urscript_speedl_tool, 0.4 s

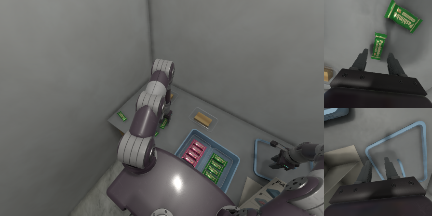R 629 800 164, 1 100 0, 62 0 78, 38. L 18 869 482, 1 100 1, -89 1 46, 56. Base. Camera 934, 0 83 56, 100 0 0

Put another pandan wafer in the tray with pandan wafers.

speedl(in_tool([0.000, 0.000, 0.000, 0.00, 0.00, 0.00]), a=5) # right
rq_move(152) # right
speedl(in_tool([0.000, 0.001, 0.041, 0.01, -0.03, 0.02]), a=5) # left
rq_move(102) # left
set_base([0.000, 0.000, 0.000])
